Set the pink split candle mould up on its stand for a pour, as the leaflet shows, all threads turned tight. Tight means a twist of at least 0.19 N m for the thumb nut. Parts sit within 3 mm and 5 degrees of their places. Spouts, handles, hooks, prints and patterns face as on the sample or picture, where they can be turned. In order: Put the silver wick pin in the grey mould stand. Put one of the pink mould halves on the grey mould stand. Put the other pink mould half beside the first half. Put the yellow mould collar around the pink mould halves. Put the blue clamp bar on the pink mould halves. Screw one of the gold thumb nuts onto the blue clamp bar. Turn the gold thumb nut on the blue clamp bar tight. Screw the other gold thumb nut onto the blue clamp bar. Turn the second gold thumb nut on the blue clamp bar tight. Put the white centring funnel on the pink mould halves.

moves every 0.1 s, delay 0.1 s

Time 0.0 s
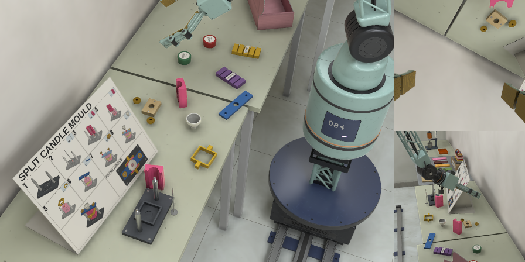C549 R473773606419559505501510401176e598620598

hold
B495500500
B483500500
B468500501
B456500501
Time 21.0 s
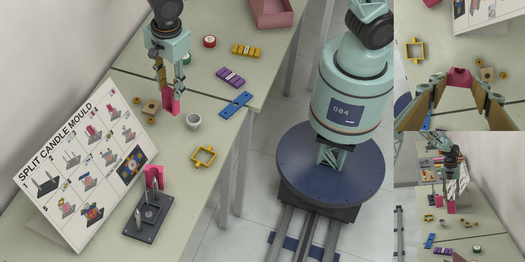C549 R477803558501600501417500556054e568652592

R492494470498482501500
R492494469498481501500
R492494469499481500500
R491494469499482500500
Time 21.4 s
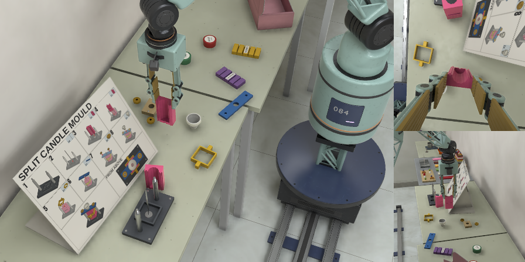C549 R474800546501600501406500534054e566654586

R491494470499482500500
R492495470499481501500
R492495469499481501500
R492494469499482501500
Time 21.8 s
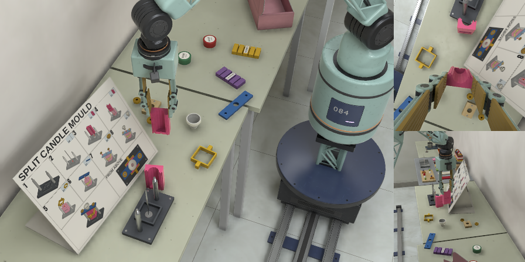C549 R470797531500600501400500502054e563658579

R491494470499482500500
R491495469499481500500
R492494469499481500500
R492494470499481501500
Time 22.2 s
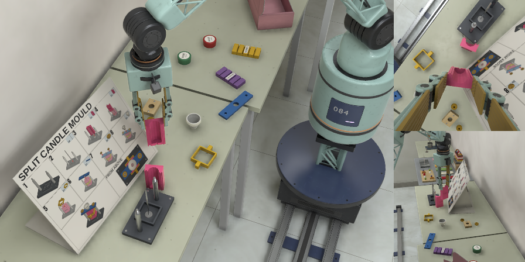C549 R467795519501600501403501477054e560664571

R492494470498482501500
R492494469499482500500
R491495469499481500500
R491495469499481501500
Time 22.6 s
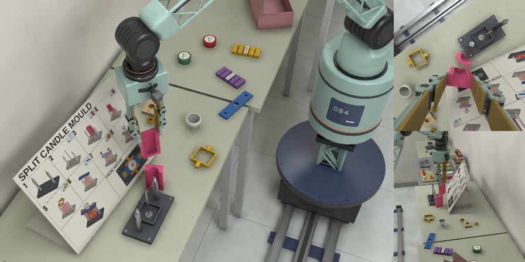C549 R463793506501600501413501450054e557669564

R491495470499482501500
R492495469499482501500
R492497469499481500500
R492498469499481500500
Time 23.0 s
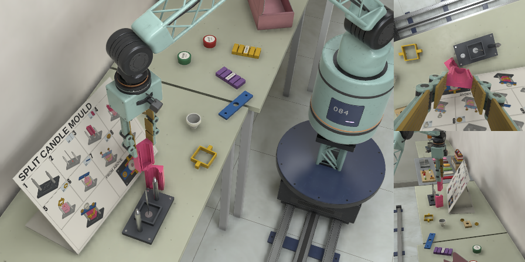C549 R459790491501600501434501425054e553677556

R491501470499482500500
R492504469499482501500
R492510470499482501500
R494522478499486501500
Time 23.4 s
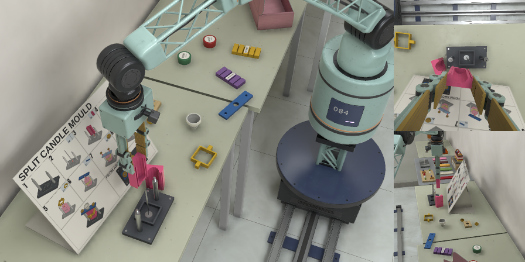C549 R455792479500600501454501411054e549687547

R496534486499491501500
R499539493
R502537497
R505532499499500500500
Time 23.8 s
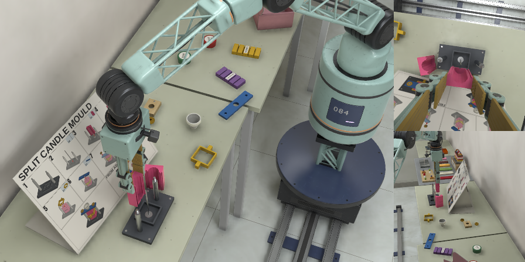C549 R455810475500600501462501408054e546693543

R506523499499500500500
R504512499
hold
hold
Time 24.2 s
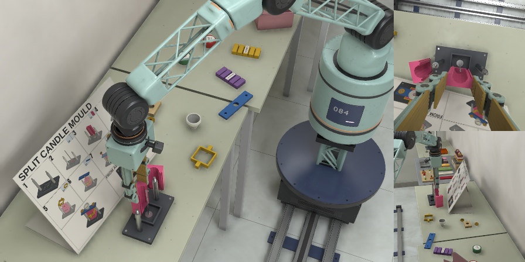C549 R456814474500600500462500408054e546694543

hold
hold
R501501500
R503503499
R504504499
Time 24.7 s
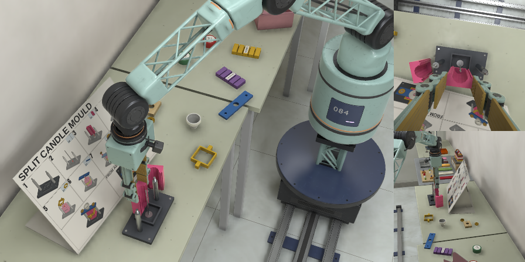C549 R457815474500600500462500408054e546694542

R504504499
R503503499
R503503498
R502503499
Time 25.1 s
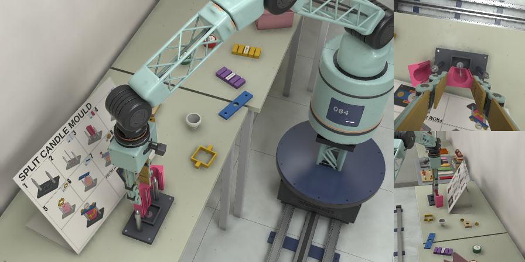C549 R458817474500600500462500408054e547693542

R501505499
R500505500
R500505500
R500505500
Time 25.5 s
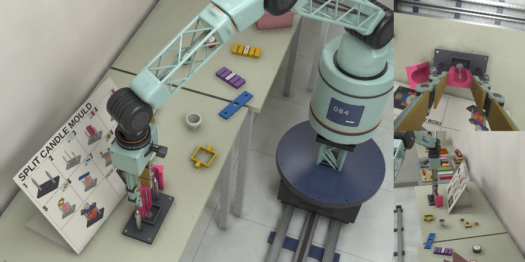C549 R459819474500600500462500408054e546694542

R501505500
R501505500
R500504500
R499503500
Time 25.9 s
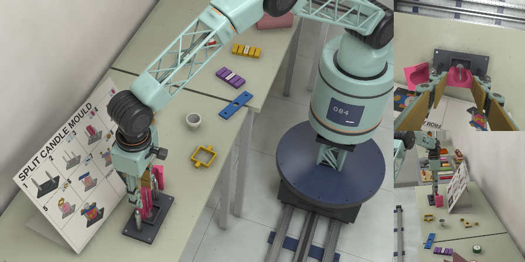C549 R459821474500600500462500408054e546695541

hold
R500501500
hold
R500501500500500500510
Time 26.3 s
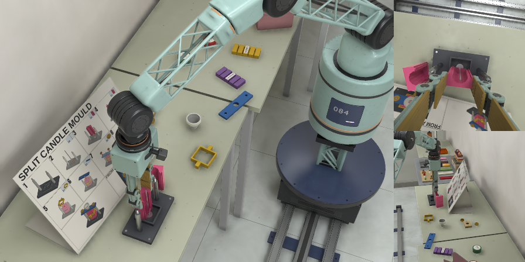C549 R459821474500600500462500408054e546695541

R500501500500500500507
hold
hold
R500500500
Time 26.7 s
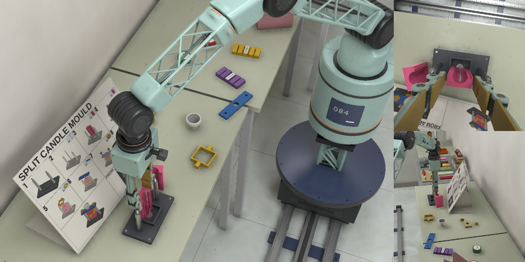C549 R459821474500600500462500408061e546695541

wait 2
R500487501
R500476502499502500500
R502472507496508500500
R503479513494514499516
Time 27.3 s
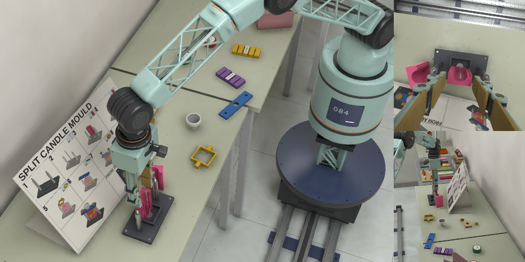C549 R459814475499600498457498410061e548690544

R503486517493516499500
R504492516493516499500
R504496515493516499500
R504498516493517498500
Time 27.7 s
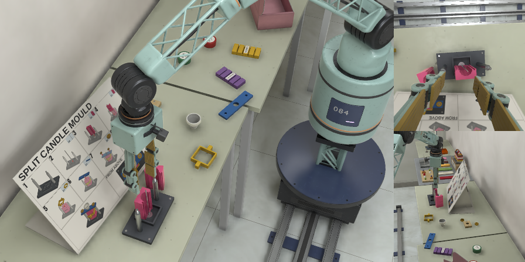C549 R461810482498599487436489424077e552679554

R504499515492516497500
R503501515492516497500
R503501516493516497500
R504502515493516496500
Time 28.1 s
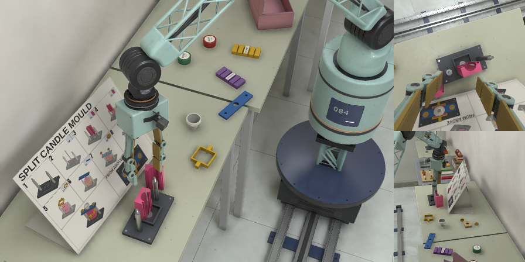C549 R462810488497597476419484444077e554672563

R504502516493516496500
R503503516492515495500
R503503515492515495500
R503504515493515495500
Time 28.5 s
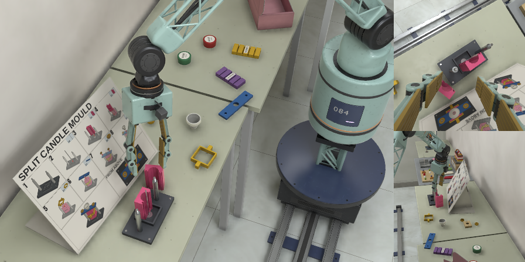C549 R464811494496594467408484464077e555668571

R504503515493515494500
R504502516492515494500
R503503516492515493500
R504503516492514493500
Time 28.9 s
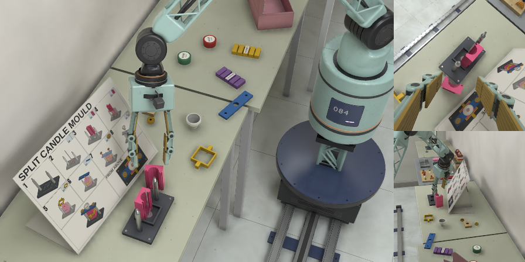C549 R466812501495590457401489489077e555665578

R503504514493513493500
R504502512494511494500
R502502509496508495500
R501501506497505496500
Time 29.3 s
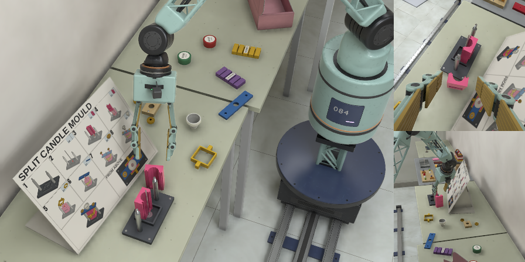C549 R467814507494586449400498509077e554663584

hold
R501500501
hold
hold
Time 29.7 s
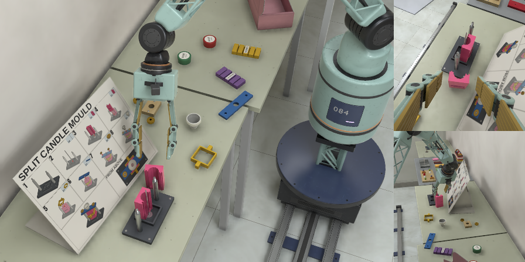C549 R467814508494585447401500511077e554663585

R499509497
R499517495
R499521494
R500519494
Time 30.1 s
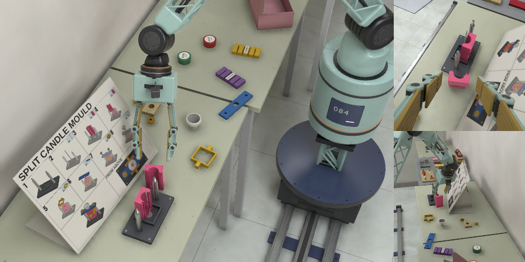C549 R467818507495585448401501511077e551666583

R500518494
R500515495
R500508498
hold
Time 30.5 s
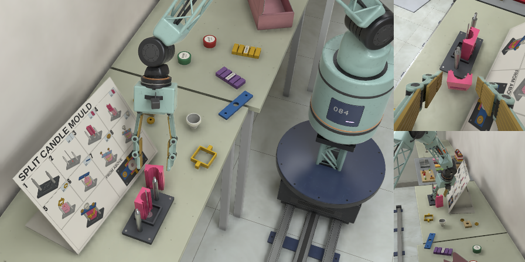C549 R467826504495585448401501511077e548670580

hold
R500499500500500500468
hold
hold
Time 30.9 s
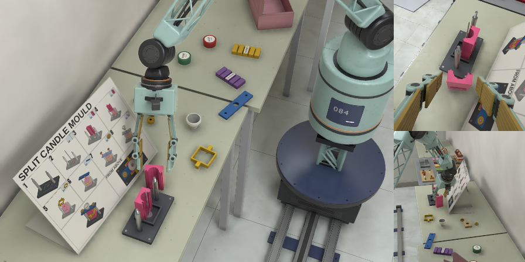C549 R467825504495585447401501511077e548670580

hold
hold
hold
hold
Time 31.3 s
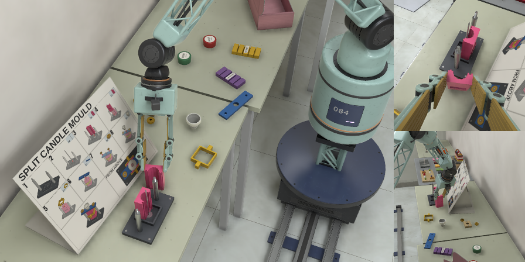C549 R467825504495585447401501511054e548670580

hold
R500488500
R500474499
R502459499501501500500
R504453496502504499500
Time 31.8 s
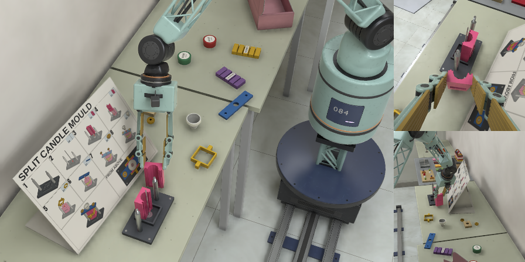C549 R467818504494585447401500512054e553665582

R508454490503509497500
R511462485505514496500
R514476482506516496500
R516485482505517497500
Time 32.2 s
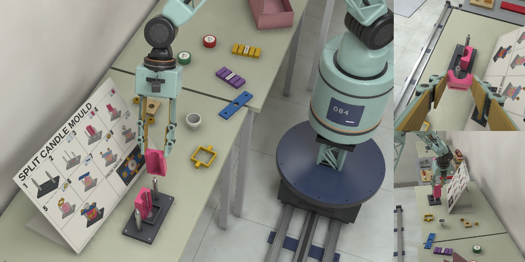C549 R472799499490589455405504530054e566656580

R515493482505517497500
R515497482505518497500
R514500482504518498500
R514502483504518498500
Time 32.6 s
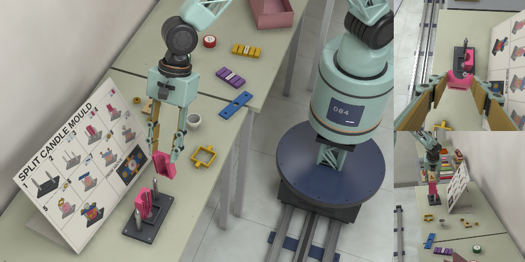C549 R478797491482592466417505555054e575653573

R512502484504518498500
R510502484503518499500
R509502485503518500500
R507502485503518501500
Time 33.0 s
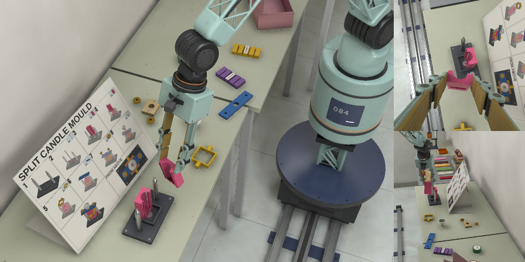C549 R483798484476594476435503576054e580654566

R505503486503519501500
R503502487502519501500
R501502488501519502500
R499503489501518502500
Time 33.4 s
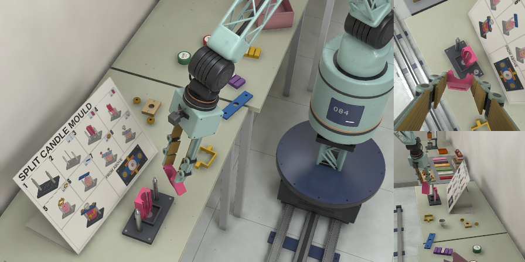C549 R484799479470594486455499590054e582656557

R498503490501518503500
R496502490501518504500
R494502490501518505500
R492503492501518505500
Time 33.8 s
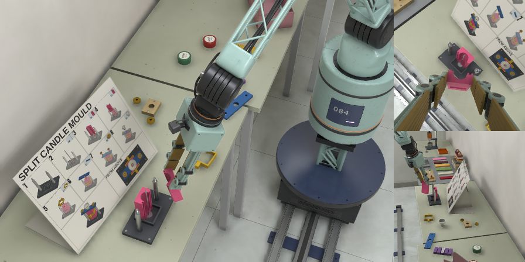C549 R482801474463593498485496599054e582661549

R491502492500518505500
R491502492499518506500
R490504493500518507500
R490503493500517507500
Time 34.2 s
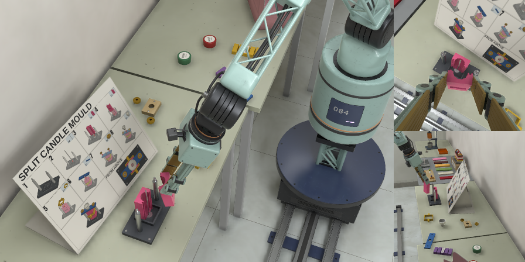C549 R478802471457590509513496599054e581667540

R490505492499517508500
R490507493499516508500
R491516495499512507500
R493525498499507504500
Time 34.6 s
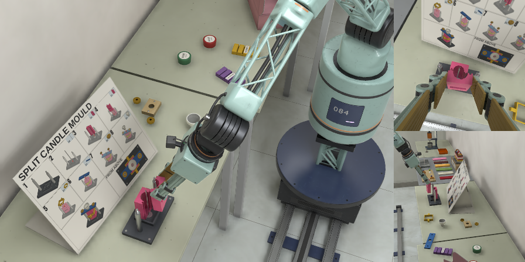C549 R474806468452586519536499593054e578675532

R494527501
R495522502500500501500
R497511501
R499504501
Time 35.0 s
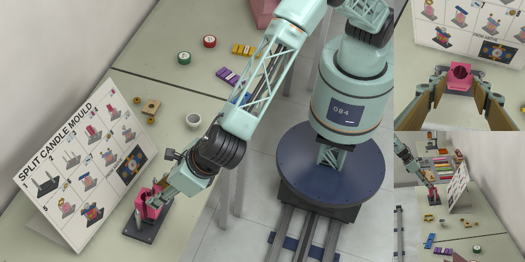C549 R471815468451585520538500592054e575679528

R500500501
hold
hold
R499501500
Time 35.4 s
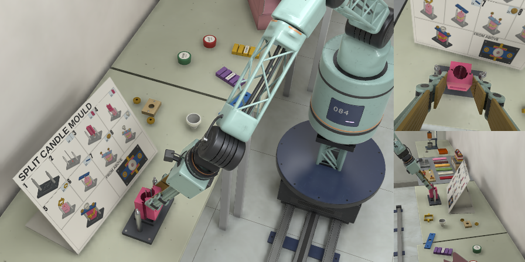C549 R471815468451585520538501592054e575679529

R497503501
R496504501
R496504501
R497503501
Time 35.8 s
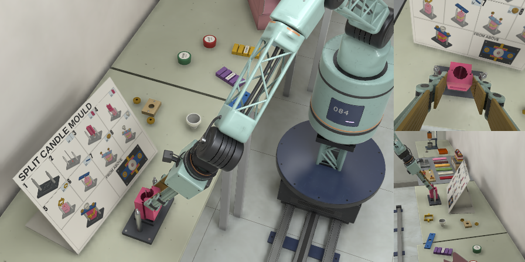C549 R470817469451585520538500592054e574681528

R497503502
R498503501
R498504501
R499505500
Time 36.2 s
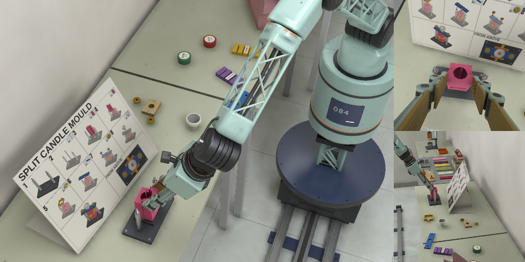C549 R469818469451585520538500592054e573681528

R500505500
R500505500
R500505500
R500505500
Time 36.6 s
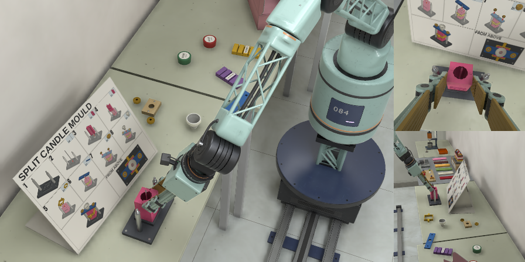C549 R469821469451585520538500592054e572682527

R500505500
hold
hold
R500501500
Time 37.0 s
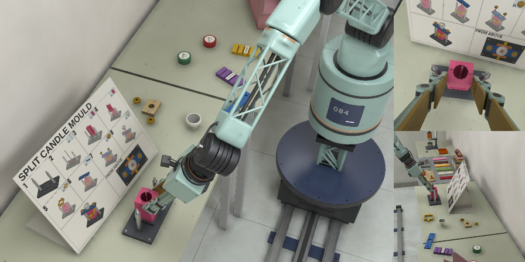C549 R469822469451585520538500592054e572683527

hold
R500501500500500500510
R500501500500500500507
hold
